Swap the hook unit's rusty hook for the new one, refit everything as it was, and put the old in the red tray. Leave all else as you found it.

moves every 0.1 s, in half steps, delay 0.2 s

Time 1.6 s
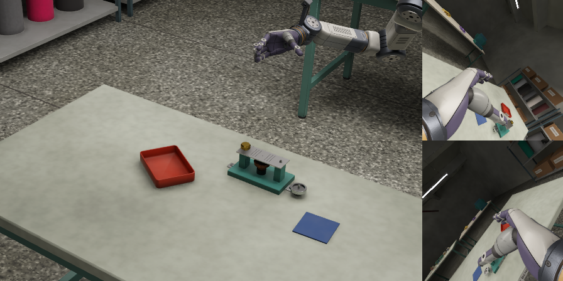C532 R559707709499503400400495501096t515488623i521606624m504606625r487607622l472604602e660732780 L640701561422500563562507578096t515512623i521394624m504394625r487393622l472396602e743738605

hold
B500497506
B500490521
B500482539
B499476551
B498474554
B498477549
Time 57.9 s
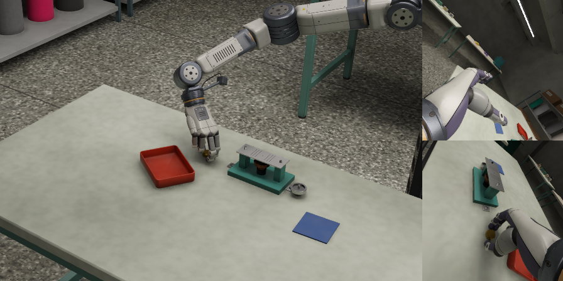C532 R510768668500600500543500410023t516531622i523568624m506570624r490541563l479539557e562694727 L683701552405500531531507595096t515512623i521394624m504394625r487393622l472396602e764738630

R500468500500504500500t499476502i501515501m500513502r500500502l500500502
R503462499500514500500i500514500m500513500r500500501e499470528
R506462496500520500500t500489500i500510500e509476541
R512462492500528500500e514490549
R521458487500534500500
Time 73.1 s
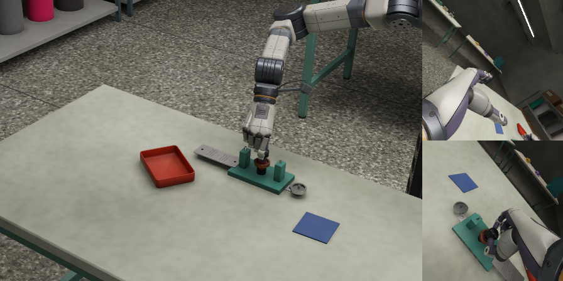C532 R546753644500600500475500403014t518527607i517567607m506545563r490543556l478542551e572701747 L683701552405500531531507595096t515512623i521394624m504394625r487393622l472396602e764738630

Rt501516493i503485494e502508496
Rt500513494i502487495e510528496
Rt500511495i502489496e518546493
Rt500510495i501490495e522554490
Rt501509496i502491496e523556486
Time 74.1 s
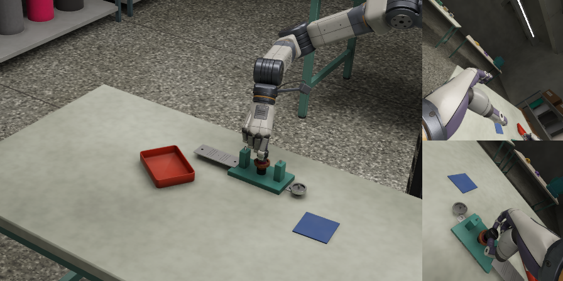C532 R544754640500600500476500403014t517527607i517567608m506545563r490543556l478542551e576713741 L683701552405500531531507595096t515512623i521394624m504394625r487393622l472396602e764738630

R441518414500500500500e458484410
R444532422
R458550441
R473560460
R487560479
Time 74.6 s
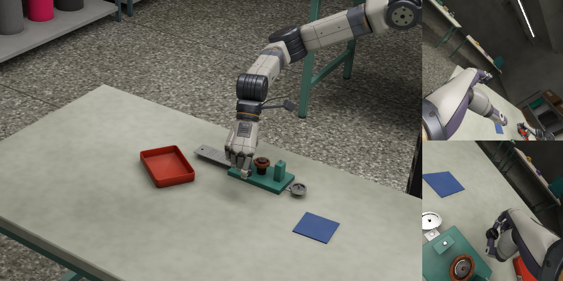C532 R531760621501600500476501403014t517527607i518567608m506545563r490543556l478542551e568712720 L683701552405500531531507595096t515512623i521394624m504394625r487393622l472396602e764738630

R497548492
R501534498
R501520498t500504498i500496498
R500508500t500501500i500499500
Rt500498500i500502500
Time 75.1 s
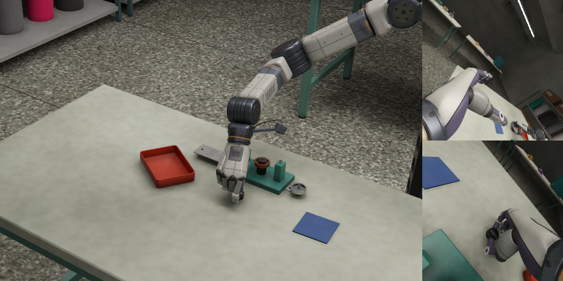C532 R529771619501600500476500403014t517527607i518567608m506545563r490543556l478542551e570717715 L683701552405500531531507595096t515512623i521394624m504394625r487393622l472396602e764738630

Rt500496500i500504500
R500502500t499494501i499506500m500499502r500499501l500499501
Rt499495500m500499505r500499502
Rt500498500m500500506r500498506l501498505
Ri500500499m500500506r500499504l501499504
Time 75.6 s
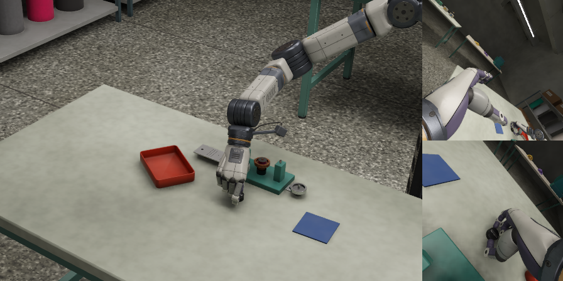C532 R529772619500600500476500403021t517522607i517572608m506545564r490543556l478541551e570717715 L683701552405500531531507595096t515512623i521394624m504394625r487393622l472396602e764738630

Ri500499500m500500506r500497505l501499506
Rm500499505r500499505l500499504
Rl500499504
Rr500501503l500500502
Rm500500501
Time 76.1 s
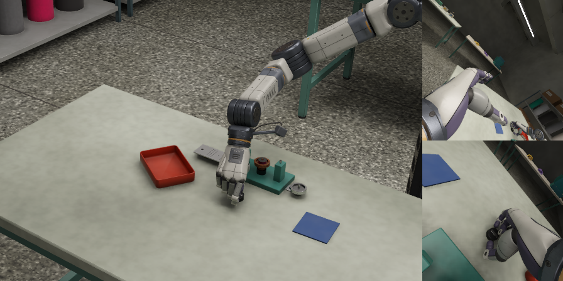C532 R529771619500600500476500403022t517521607i517572608m506544573r490540564l479539558e570717715 L683701552405500531531507595096t515512623i521394624m504394625r487393622l472396602e764738630

hold
R500490500
R500476500t500504500i500496500
R507458509t500502499i501498499
R515442521t500502500i500498500
R530440543t500501499i500499499
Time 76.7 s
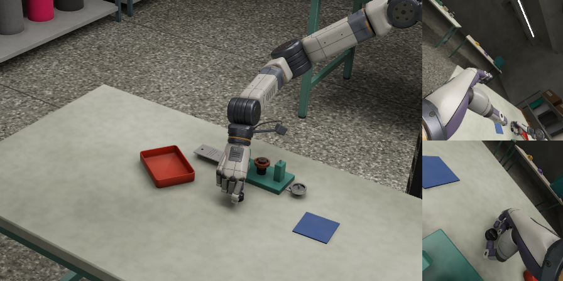C532 R529768619500600500476500403019t517523607i517570608m506544574r490540566l478539559e569715717 L683701552405500531531507595096t515512623i521394624m504394625r487393622l472396602e764738630

R541446561t500501500i500498500
R551460574
R554468577t500501500e531502585
R550484576t500501500i500499500
R542498566t500502500
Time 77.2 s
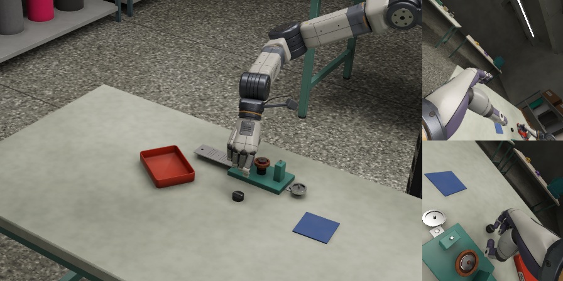C532 R540754634500600499476499403016t517525606i517568607m506544574r490540566l478539559e571709736 L683701552405500531531507595096t515512623i521394624m504394625r487393622l472396602e764738630

R526514541i500498500
R512524518503500499500i500500501
R501528503
R498526499i500501500
R501516498
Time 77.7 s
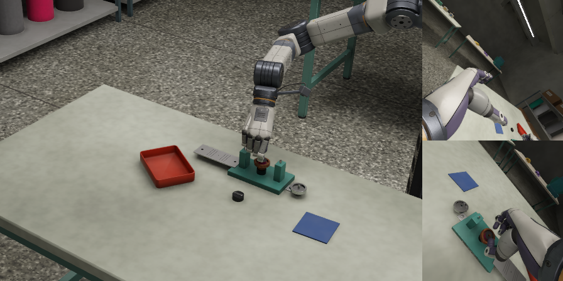C532 R546757644500600500475500403014t517527606i517567608m506544574r490540566l478539559e577713744 L683701552405500531531507595096t515512623i521394624m504394625r487393622l472396602e764738630

R500506500
R500502500
Rt500503500i500497500
Rt501505500i501495500
hold
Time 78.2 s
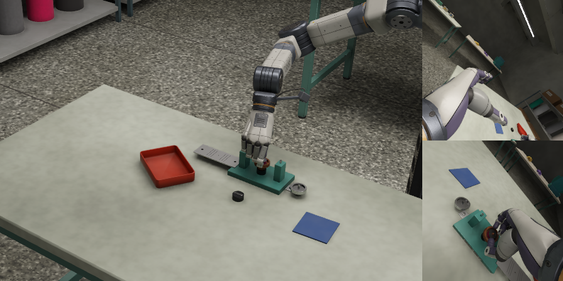C532 R546759644500600500476500403014t517527606i517568607m506544574r490540566l478539559e578714744 L683701552405500531531507595096t515512623i521394624m504394625r487393622l472396602e764738630

Ri500496500
Rt500497500i499500500
Rt500499499i500498499m500500499
Rt500501499i501497499m500500497r500500498l501500498
Rt500504499i501496499r500500497
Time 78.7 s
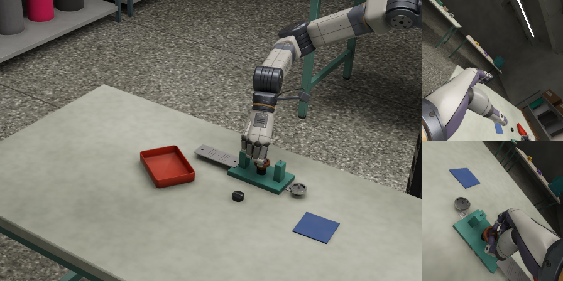C532 R546759644500600500476500403010t518529606i518563607m506544574r490540566l478539559e577714744 L683701552405500531531507595096t515512623i521394624m504394625r487393622l472396602e764738630

Rm500500497l501500497
Ri500496499m500500497r500500497
Rt500504498i500495498m500500497r500500497l500500498
Rt501505498i501494498m500500497l500500498
R500498500t500506498m500500497r500500497l500500498
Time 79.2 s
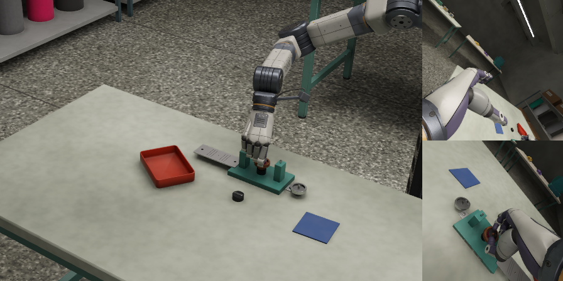C532 R546759644500600500476500403008t517530606i518562608m506544570r490540562l479539556e577714744 L683701552405500531531507595096t515512623i521394624m504394625r487393622l472396602e764738630

R500490500
R500482500i501493497m500500497r500501497l500501498
R500478500
R503472497
R508462492t501506497m500501498r499501499l500501498
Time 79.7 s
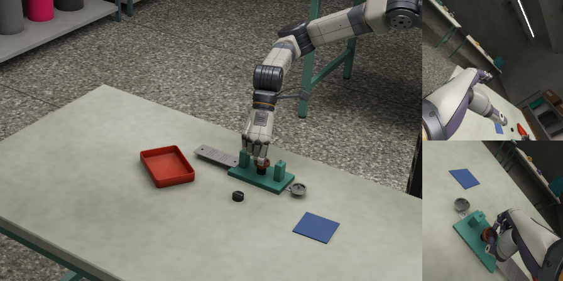C532 R546757644500600500476501403008t517530607i518562608m506544565r491541558l479540553e577713744 L683701552405500531531507595096t515512623i521394624m504394625r487393622l472396602e764738630

R521456481
R550460460
R573474440r500501499l500501499
R584494431
R578520435
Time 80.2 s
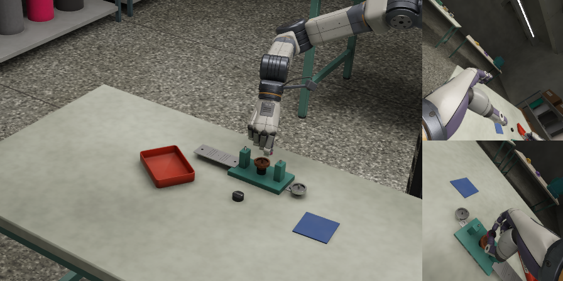C532 R555748636500600501476501403008t518530607i518562608m506545563r490542557l478541551e573710740 L683701552405500531531507595096t515512623i521394624m504394625r487393622l472396602e764738630

R561546450
R540560467
R520554484
R509540495
R503520499
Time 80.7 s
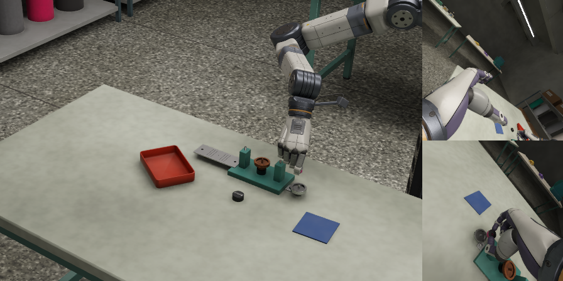C532 R568756625500600501475501403008t518530607i518562608m506545563r490542556l478542551e571713731 L683701552405500531531507595096t515512623i521394624m504394625r487393622l472396602e764738630

hold
R500500500
hold
hold
R498506499
R498514499
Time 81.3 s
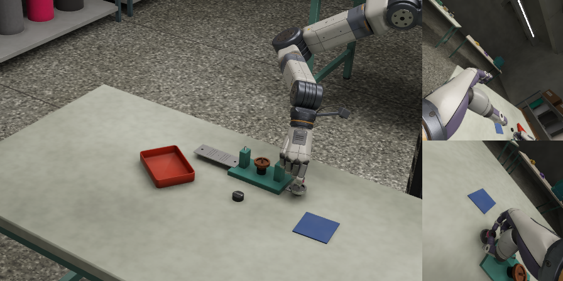C532 R569760625500600500475501403008t518530607i518562608m506545563r490542556l478542551e572714731 L683701552405500531531507595096t515512623i521394624m504394625r487393622l472396602e764738630

R498516499
R500514500
R500512500
R499510502
R500506500
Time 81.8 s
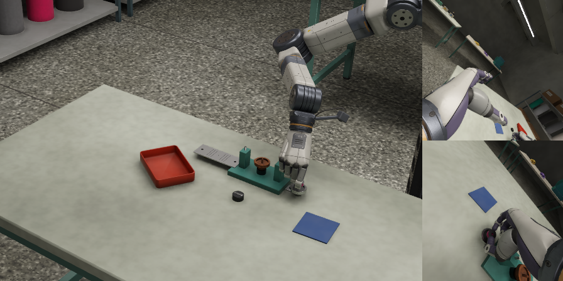C532 R569764625500600501476501403008t518530607i518562608m506545563r490542556l478542551e573716731 L683701552405500531531507595096t515512623i521394624m504394625r487393622l472396602e764738630

hold
R500500500
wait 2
R500504500
R500510500
R500514500
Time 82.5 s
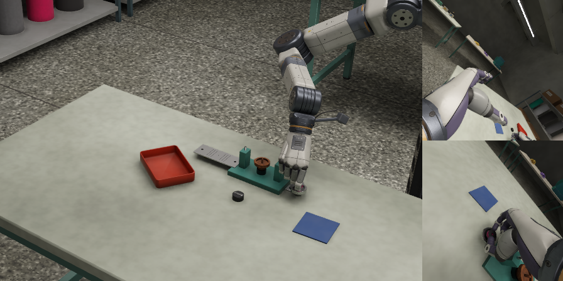C532 R569764625500600500476500403008t518530607i518562608m506545563r490542556l478542551e573716731 L683701552405500531531507595096t515512623i521394624m504394625r487393622l472396602e764738630

R500512500t500505498i501495498
Rt500502499i500498499
Rt500499500i500501500
Rt500496501i500503500
Rt500495500i500505500
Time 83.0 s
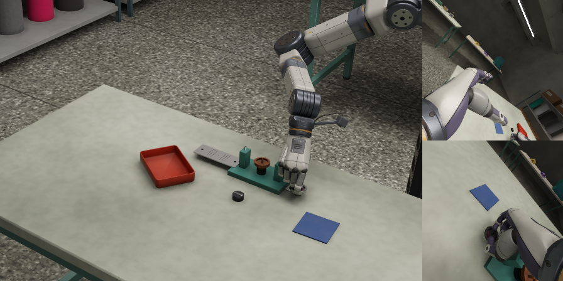C532 R569767625500600500475500403008t518530607i518562608m506545563r490542556l478542551e574717731 L683701552405500531531507595096t515512623i521394624m504394625r487393622l472396602e764738630

hold
Ri499503500m500499504r500500503l500498503
hold
Rr500499502
R500490500r500499501
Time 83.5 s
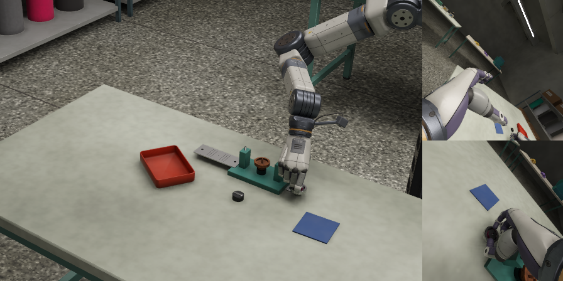C532 R569767625500600500476501403015t518525607i517567608m506544566r490542558l478541553e574717731 L683701552405500531531507595096t515512623i521394624m504394625r487393622l472396602e764738630

R500478500i500501500r500499501
R500460500t499501500m500500503r500500502l501500502
R500452500i500499500m500500505r500500503l501499504
R500456500i500499500m500500505r500500503
R500468500m500500504r500500503l501499504
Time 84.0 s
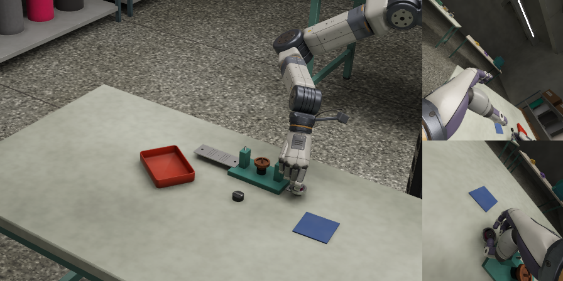C532 R569761625500600500475500403015t518526607i517568608m506544568r490541560l478540555e572714731 L683701552405500531531507595096t515512623i521394624m504394625r487393622l472396602e764738630

R500484500l500500502
Rm500500502r500500502l500500502
hold
hold
Rt500499501i500501502m500500501
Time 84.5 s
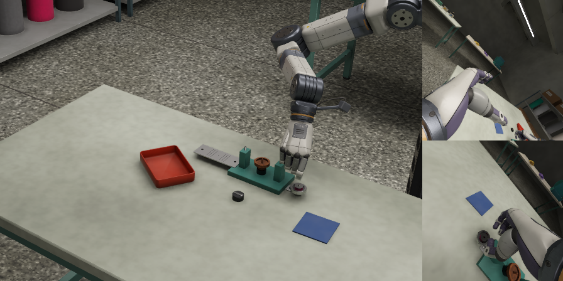C532 R569756625500600500475501403014t517526607i517567608m506544574r490541565l478539559e571712731 L683701552405500531531507595096t515512623i521394624m504394625r487393622l472396602e764738630

Rt501494509i499509511m499501512r500499501
Rt500480517i500523517m498513534
Rt499469516i504532514m499544548
Rt500470508i506525506m501558538
Rt498479500i506512500m502550518
Ri504506498m502527502
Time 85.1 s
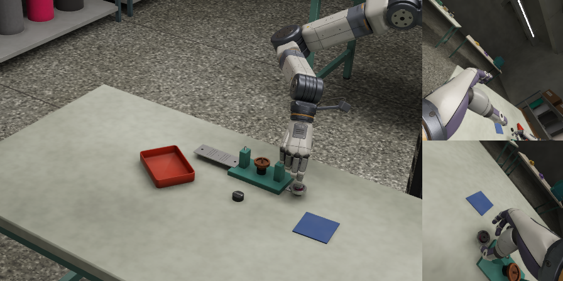C532 R569756625500600500476501403086t517494625i521602625m505589625r490540566l478539560e571712731 L683701552405500531531507595096t515512623i521394624m504394625r487393622l472396602e764738630

hold
hold
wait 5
R500494500t500515501i500492500m500489500
R497486501t500516501i500491500m500488500
R491476505t500514501m500488500
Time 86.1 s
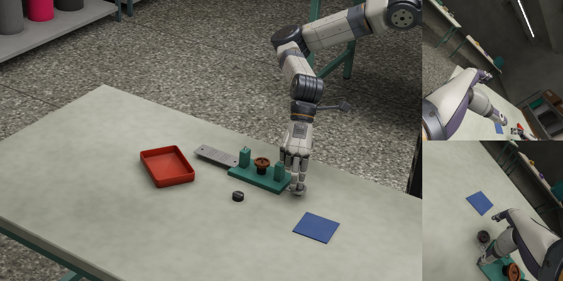C532 R569756625500600500475501403096t515488623i523602626m507606625r490540566l478539560e571712731 L683701552405500531531507595096t515512623i521394624m504394625r487393622l472396602e764738630

R486470513t499511500i501492499m500488500
R472468525t499506500i501490500m500488500
R459472535t500506500i500489500m500489500
R450482540t500504500i500495500m500495500
R449490543t500504500i500496500m500497500
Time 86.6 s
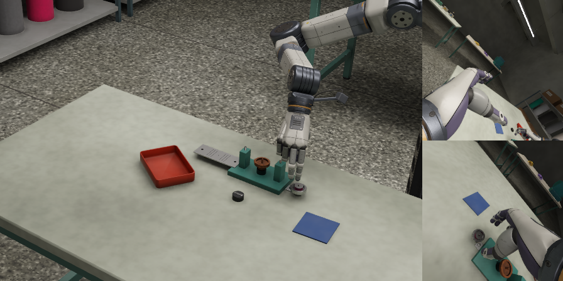C532 R565749628500600500476500403062t515508624i524586626m507585625r490540566l478539560e570708735 L683701552405500531531507595096t515512623i521394624m504394625r487393622l472396602e764738630

R449496543t500499500i500500499m500499500
R449500543499500502500t500506500i500496500m500496500l501500499
R452506541t500502500i500499500m500499500l501500500
R459512535t500508499i500496500m500496499r500500499l500500499
R471516522t500499500i500501500m500501500r500500501l500500501
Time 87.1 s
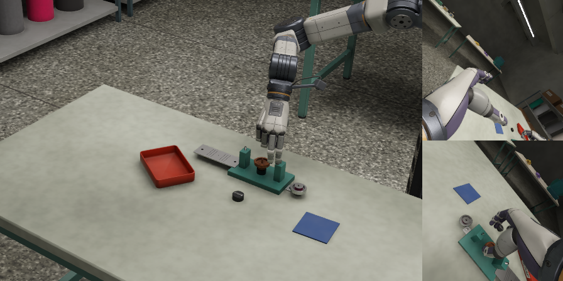C532 R552747639500600500476500403052t515513625i524580625m506580625r490540566l479539559e575710743 L683701552405500531531507595096t515512623i521394624m504394625r487393622l472396602e764738630

R484520513
R494520504r500500501
R499520502
R500520500
R500520500e500498500
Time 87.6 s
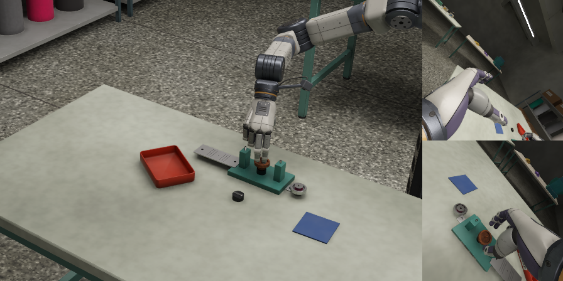C532 R546752643500600500476500403052t515514625i524580625m507580625r490540566l479539560e576712745 L683701552405500531531507595096t515512623i521394624m504394625r487393622l472396602e764738630

R501520498
R500520500
R500518500
R500514500
hold
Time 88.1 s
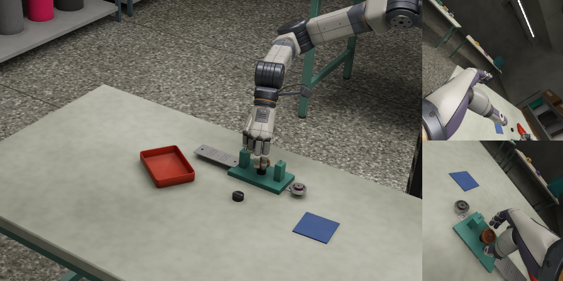C532 R546757643500600500476500403052t515513625i524580625m507580625r490540566l479539560e577712745 L683701552405500531531507595096t515512623i521394624m504394625r487393622l472396602e764738630

R500502500
hold
Rt500513500i500488500m500488500
hold
Rt500508500i500492500m500492500
Rt501509498i499498499m500498498r500500499l500500499
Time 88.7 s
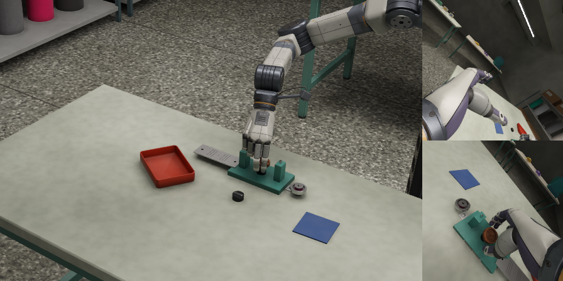C532 R546758643500600500476500403037t515520625i524572626m507572626r490540566l479539560e577712745 L683701552405500531531507595096t515512623i521394624m504394625r487393622l472396602e764738630

Rt502523493i498492497m499492496r500500497l500500497
Rt504536487i498485496m499485494l501500497
Rt503527491i499488497m499488496r500500497
Rt503526492r500500497l501501497
Rt503529490i498486496m500486495r500500497
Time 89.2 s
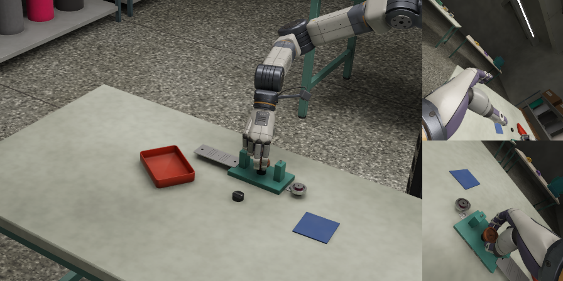C532 R546758644500600500476500403034t515523624i524572625m506572625r490540563l479539557e577712745 L683701552405500531531507595096t515512623i521394624m504394625r487393622l472396602e764738630

Rt503532488i498484496m500485494r500500497
Ri498485496r500500497l500500498
Rl500500498
R499494497r500501497l500500498
R499486497
R499480497t503532489l500501498
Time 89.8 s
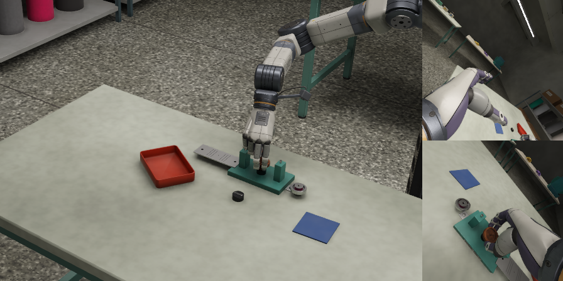C532 R546758644500600500476500403033t515523624i524571625m505572624r491540559l479540553e577712745 L683701552405500531531507595096t515512623i521394624m504394625r487393622l472396602e764738630

R501472498
R501470498t502531489r499501499
R499464497
R496466500500502500500t502530490m500486496r499501499l500501499
R487466501501504498500
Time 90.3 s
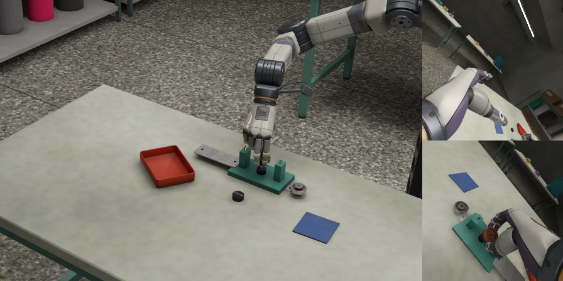C532 R546752643499600500476500403033t514523624i524571625m505572624r490542557l478541551e576711745 L683700552405500531531507595096t515512623i521394624m504394625r487393622l472396602e764738630

R456468505501508498500
R425472507500510500500
R405482509500512500500t504528491i498486497m501486495r500501500
R397492508500510500500
R392498508500510500500i498487497
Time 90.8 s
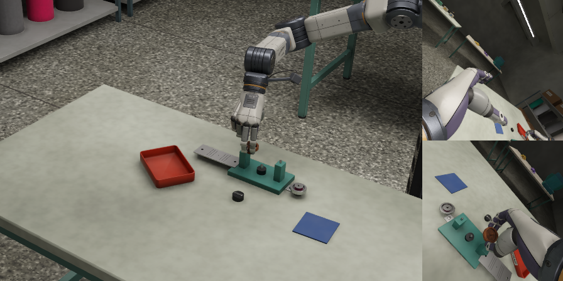C532 R533745645500600500469500405033t514524624i524571625m505572625r490542556l478542551e573708742 L683701552405500531531507595096t515512623i521394624m504394625r487393622l472396602e764738630

R391500510499510502500e470468468
R394500509499510502500t503527491
R397502508502508501500
R399506507502508501500
R403508509499508502500t503528491i497486496
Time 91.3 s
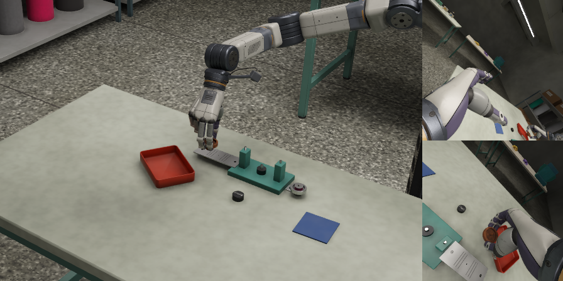C532 R506745646501600500461500408034t515523624i524572625m506572625r490543556l478542550e565699732 L683701552405500531531507595096t515512623i521394624m504394625r487393622l472396602e764738630

R416516508499510502500
R425526507499510502500e487498438
R439534506501510503500t503529490e494510439
R460534502499508502500e499516452
R481532498500506500500t503530489i499485496m499485494
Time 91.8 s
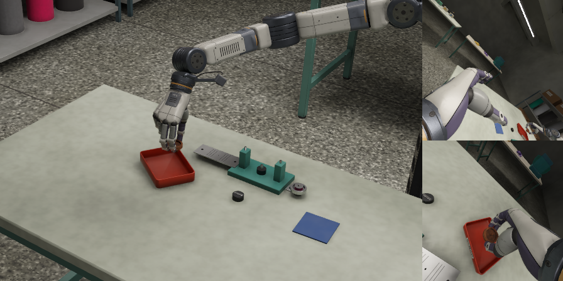C532 R485750649500600500454500411034t515523624i523571625m506572625r490543556l478542550e561696717 L683701552405500531531507595096t515512623i521394624m504394625r487393622l472396602e764738630

R494520499t503526492i499487497m499487495
Rt502520495i499490498m500490497
hold
hold
R500508500
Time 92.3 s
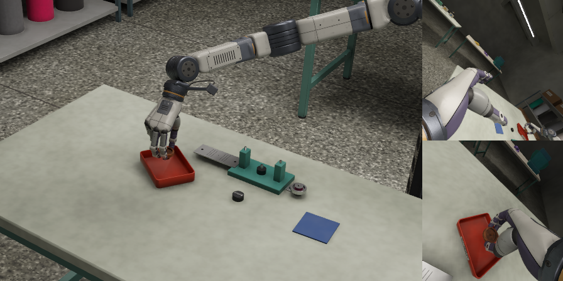C532 R482755648500600500452500412034t515523624i524571625m506572625r490543556l478542550e561699712 L683701552405500531531507595096t515512623i521394624m504394625r487393622l472396602e764738630

R500520500t502522494
R499530502
R497534501500502500500
R497532501
R500526500
